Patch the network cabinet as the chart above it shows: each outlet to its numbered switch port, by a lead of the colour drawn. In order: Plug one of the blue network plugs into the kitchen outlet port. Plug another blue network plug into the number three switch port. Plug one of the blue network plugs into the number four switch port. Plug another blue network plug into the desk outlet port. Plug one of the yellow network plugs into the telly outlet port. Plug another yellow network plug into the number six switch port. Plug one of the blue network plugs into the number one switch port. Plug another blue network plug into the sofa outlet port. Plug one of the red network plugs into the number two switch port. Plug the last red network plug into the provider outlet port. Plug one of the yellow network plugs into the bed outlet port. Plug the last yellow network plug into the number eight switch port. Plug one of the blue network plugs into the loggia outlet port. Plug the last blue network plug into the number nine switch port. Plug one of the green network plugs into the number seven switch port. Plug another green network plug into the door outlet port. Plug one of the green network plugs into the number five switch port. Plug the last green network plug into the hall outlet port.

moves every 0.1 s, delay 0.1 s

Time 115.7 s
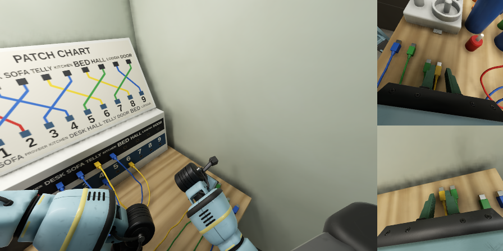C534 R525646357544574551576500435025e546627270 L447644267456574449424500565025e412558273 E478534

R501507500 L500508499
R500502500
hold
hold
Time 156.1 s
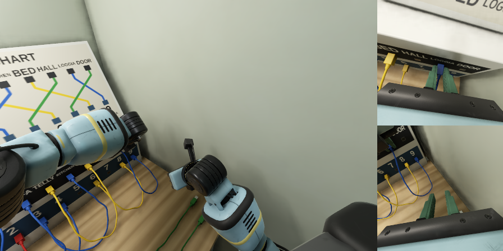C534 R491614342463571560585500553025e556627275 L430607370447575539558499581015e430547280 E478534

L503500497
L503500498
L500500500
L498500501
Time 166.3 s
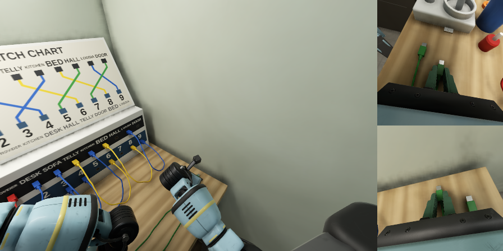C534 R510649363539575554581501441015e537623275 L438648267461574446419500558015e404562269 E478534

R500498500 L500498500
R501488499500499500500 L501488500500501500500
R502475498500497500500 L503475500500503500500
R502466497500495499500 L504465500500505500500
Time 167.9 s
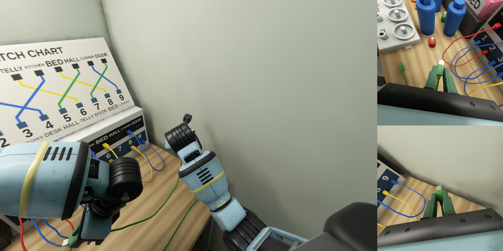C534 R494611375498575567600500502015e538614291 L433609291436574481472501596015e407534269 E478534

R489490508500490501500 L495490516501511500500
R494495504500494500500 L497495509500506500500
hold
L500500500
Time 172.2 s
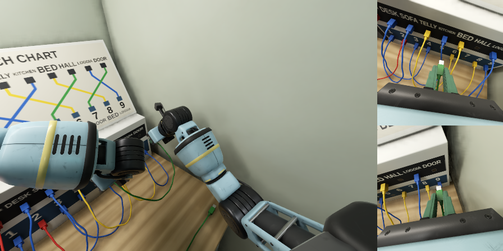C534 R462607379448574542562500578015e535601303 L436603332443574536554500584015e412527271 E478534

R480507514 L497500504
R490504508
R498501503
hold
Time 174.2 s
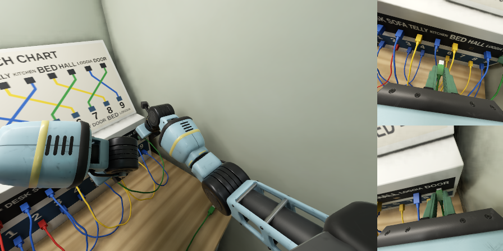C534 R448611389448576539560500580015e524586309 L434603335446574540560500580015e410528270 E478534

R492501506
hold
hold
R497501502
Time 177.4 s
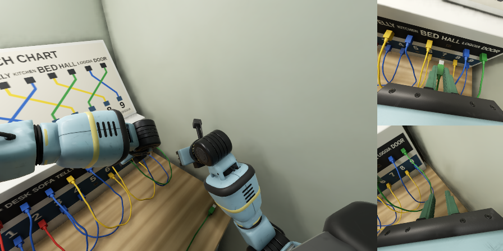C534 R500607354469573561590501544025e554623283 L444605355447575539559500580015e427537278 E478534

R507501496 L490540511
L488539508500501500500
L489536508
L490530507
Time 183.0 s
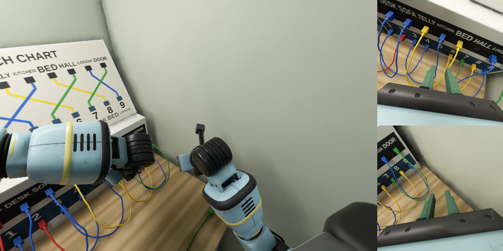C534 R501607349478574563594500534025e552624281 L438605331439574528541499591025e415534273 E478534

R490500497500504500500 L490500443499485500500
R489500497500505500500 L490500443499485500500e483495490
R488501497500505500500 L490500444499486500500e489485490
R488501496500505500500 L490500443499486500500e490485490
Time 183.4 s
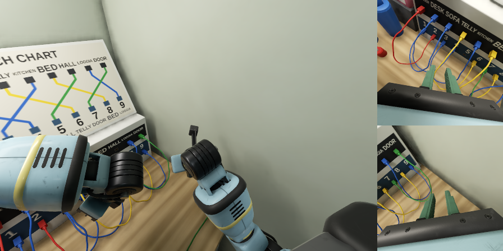C534 R496607348482574565596500527025e547623280 L434605307435575515521499598025e406532269 E478534

R487501496500505500500 L490500443499486500500e486491489
R487501497500506500500 L490500443499486501500e491487490
R486501496500505500500 L490500444499486501500e492487490
R488501497500505500500 L492500449499487500500e491495491
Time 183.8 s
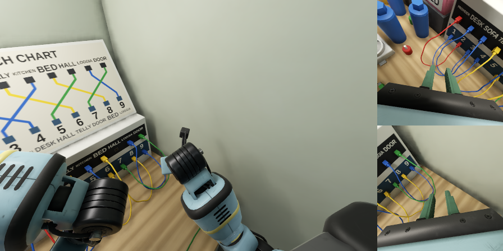C534 R491608346487574566598500519025e542622279 L429605283433575501502500600025e402525264 E478534

R490501497500504500500 L494501458499489500500e490499493
R494500498 L495500473499493500500e493501495
R497499499500501500500 L498499488
L500500497500499500500
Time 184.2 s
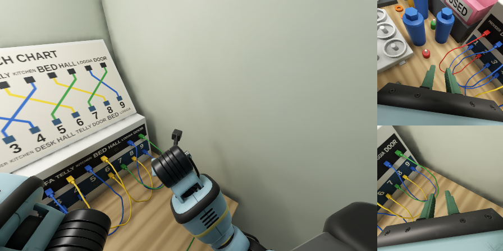C534 R487608345491574567599499514025e538621279 L426605266434575491487500599025e398523261 E478534

hold
hold
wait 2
R501501502 L500500501
R501501504 L500500503 B498501500
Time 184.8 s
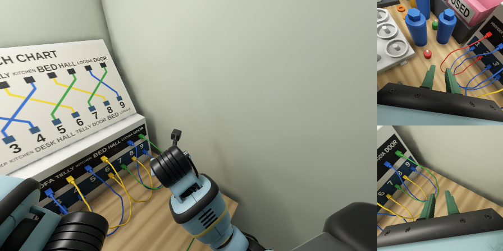C534 R486608345491574567599499513025e537621279 L426605265434575491486500599025e397524260 E478534

R500500505 L500500505 B496502500
R500499505 L501500506 B494503500
R500499507 L501500507 B492504500
R500499510 L501500509 B491505500
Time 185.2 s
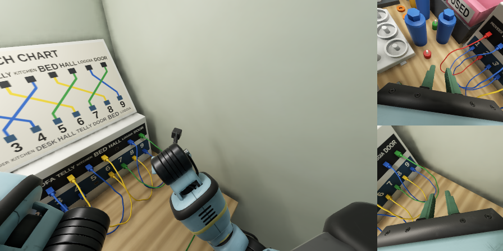C534 R487608347492574567599499513025e537621279 L426605267434575491486500599025e398524261 E478534

R500499511 L501500511 B490505499
R501500512 L500500513 B489505499
R501500513 L501500514 B488506500
R501500514 L501500514 B487507500
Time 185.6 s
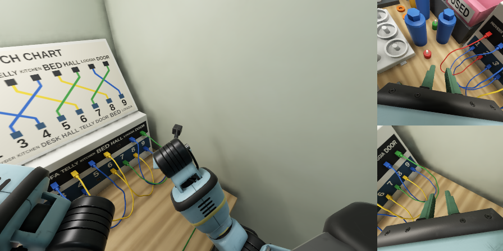C534 R487608352492574567599499513025e537620282 L427605271434575490486500599025e399524261 E478534

R500499515 L501501514 B486507500
R500500516 L501501515 B486507500
R501500516 L501500516 B486507500
R502500516500499500500 L501500517 B486507499
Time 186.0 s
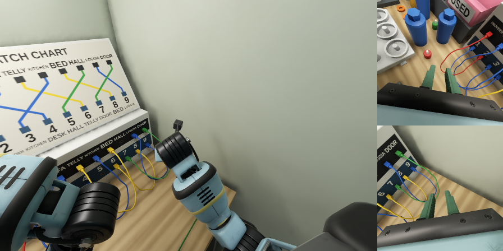C534 R487608358492574567599499513025e537618285 L427605278434575491486500599025e400525263 E478534

R501500516 L501500516 B486507499
R501499516 L501500515 B486507500
R501499515 L501500515 B486507500
R500500514 L501500514500499500500 B487507499
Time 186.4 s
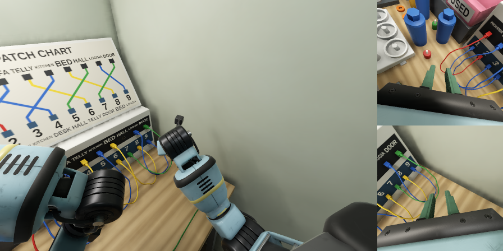C534 R488608365491574566599499514025e537615289 L428605285434575490486500599025e402526264 E478534

R500500514 L501500513 B488506499
R501500513 L500500512 B489505500
R501501511 L500500511 B490505500
R501500509 L501500510 B491504500
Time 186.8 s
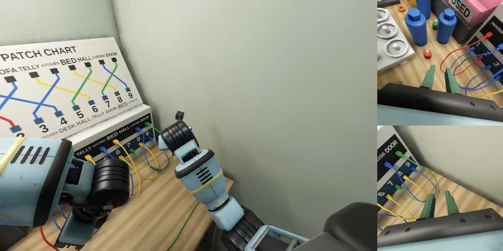C534 R488608371491574566599499514025e537613291 L428605291434575490485500599025e404527266 E478534

R500500508 L500501508 B493503500
R500500506 L500501506 B494503500
R500500505 L500500505 B496502500
L500500503 B498501500
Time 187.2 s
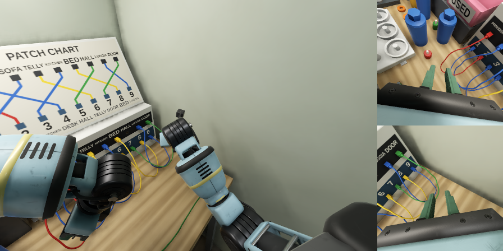C534 R488608375491574566599499514025e536612293 L428605294434575490485500599025e405527267 E478534

R500500501
hold
hold
hold
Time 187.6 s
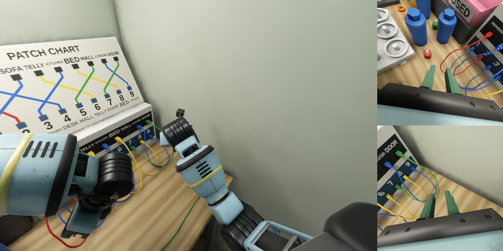C534 R488608375491574566599499514025e536611293 L428605295434575490485500599025e405527267 E478534

R509504495500504500500 L505504492500496500500
R518509491500509500500 L512509484500491500500
R526514487500514500500 L518514477500487500500
R531515485500516500500 L521516472500485501500
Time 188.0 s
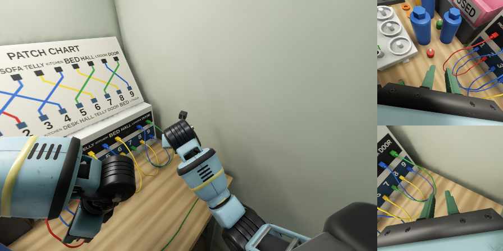C534 R492610373495574567600499508025e538614291 L431607292435575486479500598025e406529268 E478534

R534518483500517500500 L522517469500483501500
R535518483500518500500 L523517469500483500500
R535518483500519500500 L523518470500483500500
R534519483500518500500 L522519471500482500500
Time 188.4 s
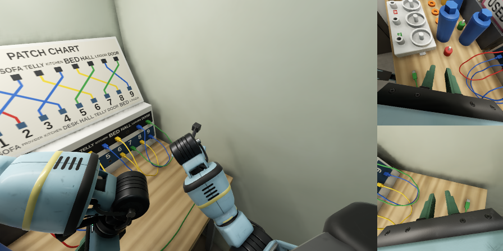C534 R506617366512574566598500483025e542620283 L440614279440574471456500590025e410536271 E478534

R531522484500518500500 L520521472500482500500e506517505
R528524485500518500500 L519524474500483500500
R522529489499517500500 L515529480500484500500
R515533493499515500500e503504488 L509533487500485500500
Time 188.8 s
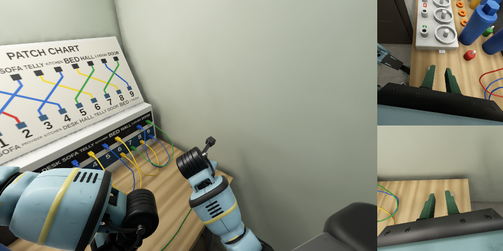C534 R520626359529574561590500457025e545625275 L449623266449574456434499575025e412544273 E478534

R507532496500512500500 L504532494499488500500
R502527498500509500500 L502527498500491499500
R499516500500505500500 L501516499
R499505500 L499505500
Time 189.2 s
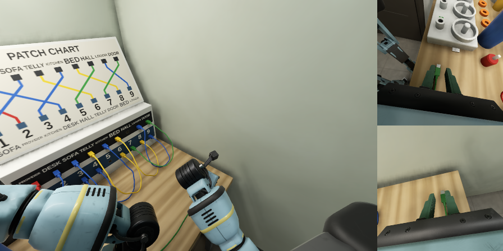C534 R524639357540574554580500440025e545627271 L452637263459574447421500562025e412555273 E478534

R500500500 L500501501500500500500
hold
L500500500
R500501500
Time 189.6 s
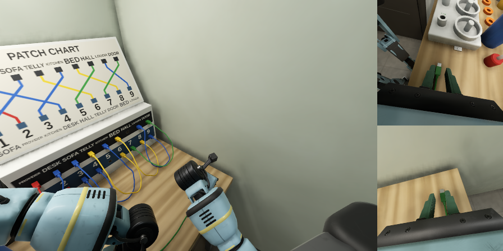C534 R524641357541574553580500439025e545627270 L452638263459574447420500561025e412556273 E478534

R501506500 L500506499
R502511500 L500512499
R502513500 L500515499
R502513500 L500514499
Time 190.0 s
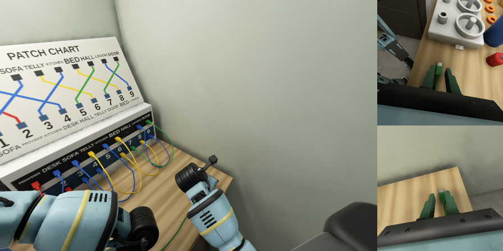C534 R524644357541574553580500439025e546627270 L451642263459574447421500561025e412557273 E478534

R502513500 L500514499
R502512500 L499513499
R501508500 L499508499
L500503500
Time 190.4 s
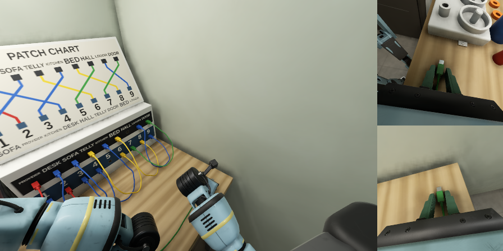C534 R525649357541574553580500439025e547628268 L451648262459574447421500561025e414562273 E478534

hold
hold
R500500500500500500475 L500500500500499500475
hold
L500500500500500500500
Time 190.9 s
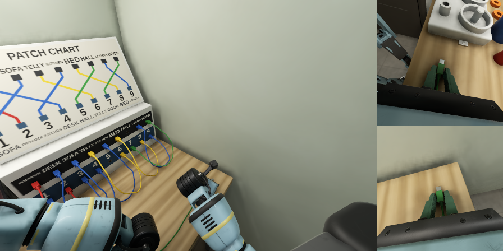C534 R525650357541574553580500439016e547628268 L451648263460574447420500560016e414562273 E478534

hold
R500498499 L500498500
R500487498500499500500 L501488500500501500500
R501475497500497500500 L502476500500503500500
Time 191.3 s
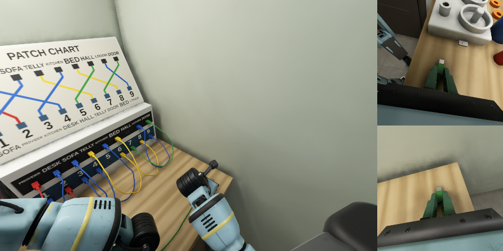C534 R525649357541574553580500440015e547628268 L451647262459574447420500561015e414562273 E478534

R502466497500495501500 L503466500500504500500
R501462498500494500500e503497510 L503461502500506500500
R493460505500491500500e500494518 L498460512500510500500
R485463513500487500500 L493463521499513500500
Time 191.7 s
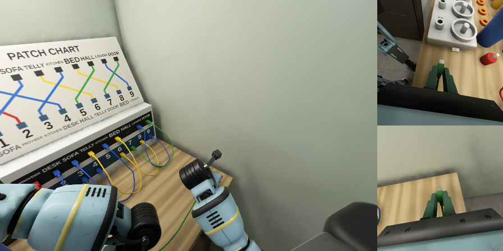C534 R525634356536574557584500446015e548628270 L452632264455575451426500567015e413553274 E478534

R479469519500484500500 L489469529499515500500
R476474523500483500500 L486474533500517500500
R474478524500482500500 L484478535500518500500
R474481525500482500500 L483480536500517500500e503481499
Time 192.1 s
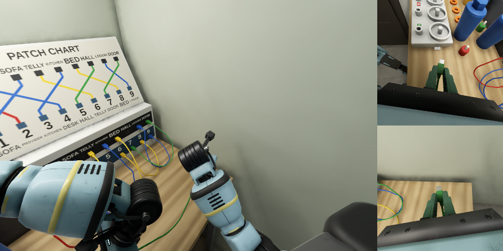C534 R516620365521575563595500468015e545623279 L447619276445575462444500583015e413542274 E478534

R473482526501482500500 L483482536500517500500e502481498
R473482526501482500500 L484483537501518500500
R473482525500482500500 L484483536501518500500
R474484524500483500500 L484483534500517500500
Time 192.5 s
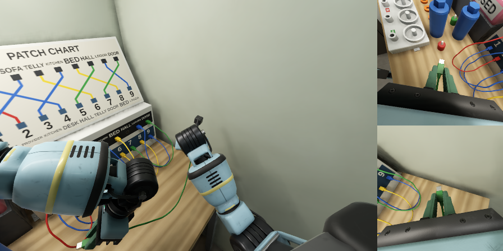C534 R504613376504574567600500495015e543617289 L440611292437575478467500594015e414535273 E478534

R479486520500486501500 L486486529500514500500
R485490514500490501500 L490490522500510500500
R492495508500494500500 L495495511
R497498502501498500500 L499498503501502501500
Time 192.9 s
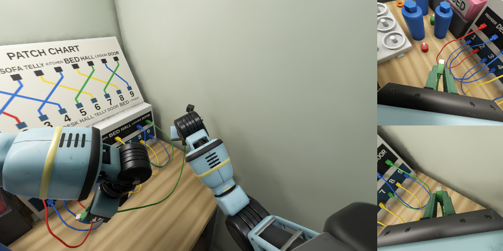C534 R496607383491575566599500513015e540610297 L435605303434575489485501599015e413530271 E478534

R500499500
L500500500500500500500
L500500500
hold
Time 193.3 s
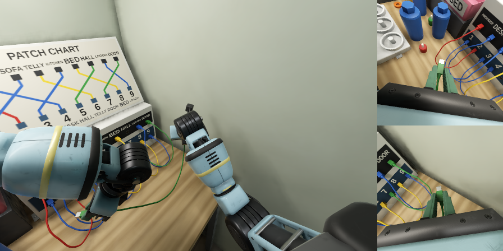C534 R496607384490574567599500514015e540610297 L435605303434574490486500599015e413530272 E478534

R501501499 L502500499 B501501500
R503501497 L504500497 B504502500
R505500495 L505500495 B507503500
R506501495 L506500494 B509504500
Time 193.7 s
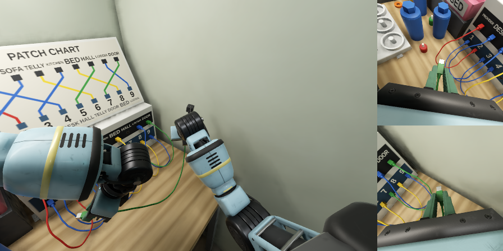C534 R496607383490574567599501514015e541610297 L436605303434574490485500599015e413530272 E478534

R508501494 L508500493 B510505500
R509500491 L510500492 B511506499
R510500490 L510500491 B513507499
R510500491 L510500490 B513507500
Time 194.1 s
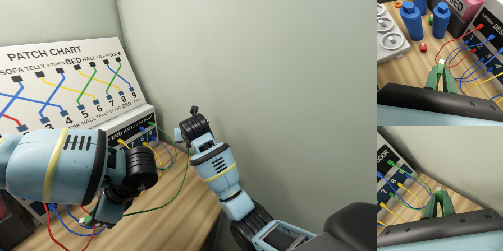C534 R500607379490574567599501514015e543613294 L440605299434574490485500599015e415530272 E478534

R510500492 L510501491 B513506500
R510501491499500500500 L510500492 B512506500
R509500492 L510500492 B511506499
R507500493 L507500493 B509505499
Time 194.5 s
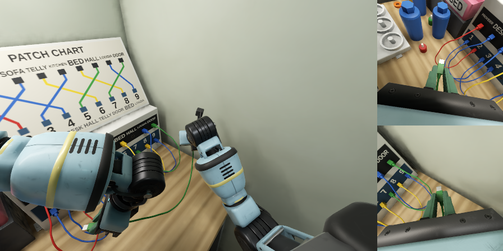C534 R504607376490574566599501514015e546615292 L444605295434574490485500599015e417530272 E478534

R505500495 L505500495 B507503500
R504500497 L504499496 B505502500
hold
hold
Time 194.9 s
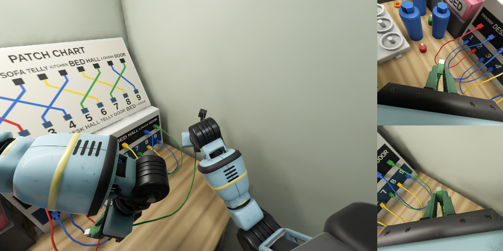C534 R507608374490574566599501514015e548617291 L446605293434574490485500599015e418530273 E478534

L500500500
hold
hold
R494500503500496500500 L498500511500504500500e505493500
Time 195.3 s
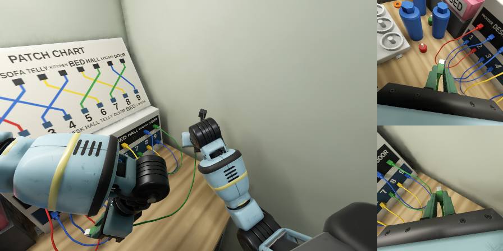C534 R507607374490574566599501514015e548617291 L446605293434574490485500599015e418530274 E478534

R488499506500491500500 L496499522500509500500e509486499
R484498510500488500500 L494498532500513500500e507489499
R480498512500485500500 L493498538500516500500e502495499
R478499512500484500500 L492499541500518499500e500499500
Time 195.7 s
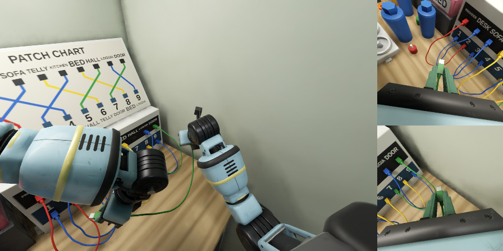C534 R501607377481575564596501528015e547615294 L444605304433574500500500600015e421527273 E478534

R477497512501483500500 L492498542501518499500e499500500
R478498511500483500500 L492499542501518500500e495506500
R478497512500483500500 L492499542500518500500
R477497512500483500500 L492501542500518500500
